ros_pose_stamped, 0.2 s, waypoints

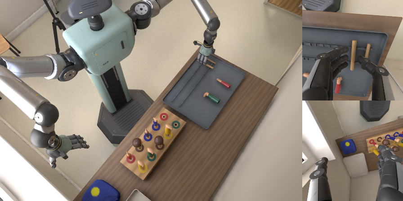R 431 -440 463, 0 0 -100, 0 100 0, 126, tips 0 -75 145, 23 74 147, 0 74 147, -23 74 147. L 309 539 59, 3 -5 -100, -21 98 -5, 21, tips 0 20 145, 23 -18 146, 0 -18 146, -23 -19 146. Base. Camera 882 -292 1454, -37 24 -90, 64 76 -6
right_pose: {position: {x: 0.4309, y: -0.4397, z: 0.4627}, orientation: {x: 0.000, y: -1.000, z: 0.000, w: 0.001}}
right_gripper: {position: 0.1261}
right_thumb: {thumb_x: 0.0000, thumb_y: -0.0753, thumb_z: 0.1451}
right_index: {index_x: 0.0230, index_y: 0.0737, index_z: 0.1467}
right_middle: {middle_x: 0.0000, middle_y: 0.0737, middle_z: 0.1467}
right_ring: {ring_x: -0.0230, ring_y: 0.0737, ring_z: 0.1467}
left_pose: {position: {x: 0.3090, y: 0.5394, z: 0.0589}, orientation: {x: -0.107, y: 0.994, z: -0.026, w: 0.012}}
left_gripper: {position: 0.0206}
left_thumb: {thumb_x: 0.0000, thumb_y: 0.0202, thumb_z: 0.1446}
left_index: {index_x: 0.0230, index_y: -0.0182, index_z: 0.1464}
left_middle: {middle_x: 0.0000, middle_y: -0.0181, middle_z: 0.1464}
left_ring: {ring_x: -0.0230, ring_y: -0.0186, ring_z: 0.1462}
base: {forward: 0.0000, left: 0.0000, turn_left: 0.000}

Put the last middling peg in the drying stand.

right_index: {index_x: 0.0230, index_y: 0.0736, index_z: 0.1468}
right_middle: {middle_x: 0.0000, middle_y: 0.0736, middle_z: 0.1468}
right_ring: {ring_x: -0.0230, ring_y: 0.0736, ring_z: 0.1468}
left_pose: {position: {x: 0.3092, y: 0.5392, z: 0.0570}, orientation: {x: -0.107, y: 0.994, z: -0.026, w: 0.011}}
left_gripper: {position: 0.0209}
left_thumb: {thumb_x: 0.0000, thumb_y: 0.0205, thumb_z: 0.1446}
left_index: {index_x: 0.0230, index_y: -0.0178, index_z: 0.1466}
left_middle: {middle_x: 0.0000, middle_y: -0.0177, middle_z: 0.1467}
left_ring: {ring_x: -0.0230, ring_y: -0.0185, ring_z: 0.1462}
base: {forward: 0.0001, left: -0.0002, turn_left: 0.000}
